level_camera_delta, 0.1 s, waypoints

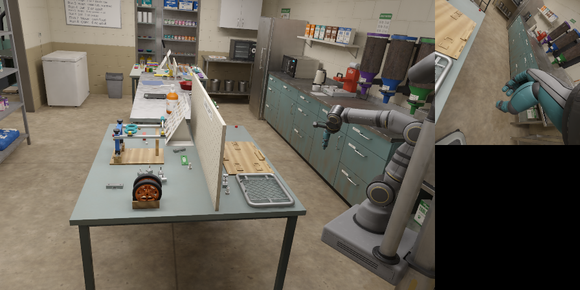R 555 536 1374, -1 100 0, 32 0 95, 22, tips 13 22 104, 18 57 105, 4 56 105. Base. Camera 831, 3 38 92, 100 -8 0

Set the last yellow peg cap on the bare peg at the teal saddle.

R502500500500499500501t500499501i500499500m500500501 B502442525
